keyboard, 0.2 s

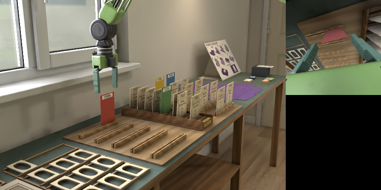R -159 303 1366, 0 100 0, 56 0 83, 104. Camera 489, 0 24 97, 100 2 0

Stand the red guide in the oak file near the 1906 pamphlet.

> f15
